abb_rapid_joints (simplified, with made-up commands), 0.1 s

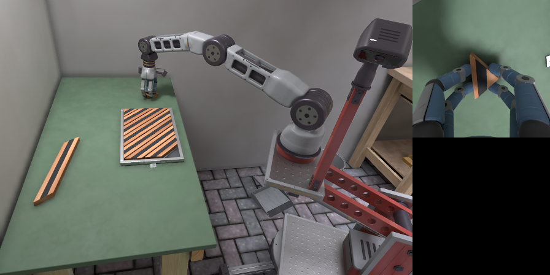R joints 16 71 38 0 71 -114, 1048 -215 22, 0 0 -100, -15 99 0, 25, tips 19 -21 146, 18 20 146, -18 20 146, -18 -20 146. Torso joints 374. Base. Camera 456 1019 767, 17 -79 -59, -95 -29 11
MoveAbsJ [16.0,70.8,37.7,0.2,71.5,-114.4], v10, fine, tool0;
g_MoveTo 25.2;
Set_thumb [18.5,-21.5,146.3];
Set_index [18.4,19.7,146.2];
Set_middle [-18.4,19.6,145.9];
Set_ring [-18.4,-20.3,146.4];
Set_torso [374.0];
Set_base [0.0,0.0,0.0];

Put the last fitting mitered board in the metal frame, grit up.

MoveAbsJ [16.0,70.5,37.6,0.2,71.9,-114.4], v20, fine, tool0;
g_MoveTo 9.5;
Set_thumb [18.5,0.4,136.6];
Set_index [18.4,-12.0,130.8];
Set_middle [-18.4,-11.0,130.9];
Set_ring [-18.4,11.7,130.9];
